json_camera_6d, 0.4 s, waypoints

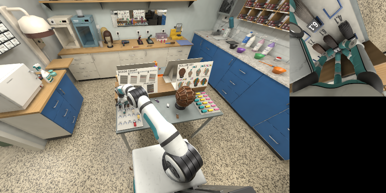R -238 82 1099, -2 58 82, -18 -81 56, 92, tips 0 -119 127, 17 -5 145, 13 17 147, -13 18 147, -19 -5 148. Base. Head -11 48. Camera 906, 0 -67 -75
{"arm": {"position": [-0.238, 0.082, 1.099], "rotation": [-0.983, 0.139, -0.124, -0.185, -0.806, 0.562], "gripper": 0.092, "thumb": [0.000, -0.119, 0.127], "index": [0.017, -0.005, 0.145], "middle": [0.013, 0.017, 0.147], "ring": [-0.013, 0.018, 0.147], "little": [-0.019, -0.005, 0.148]}, "base": [0.000, 0.000, 0.000], "head": [-0.188, 0.841]}

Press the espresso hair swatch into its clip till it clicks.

{"arm": {"position": [-0.238, 0.081, 1.098], "rotation": [-0.987, 0.120, -0.106, -0.159, -0.809, 0.566], "gripper": 0.092, "thumb": [0.000, -0.119, 0.127], "index": [0.012, -0.005, 0.142], "middle": [0.012, 0.017, 0.147], "ring": [-0.013, 0.018, 0.147], "little": [-0.015, -0.005, 0.146]}, "base": [0.000, 0.000, 0.000], "head": [-0.188, 0.841]}
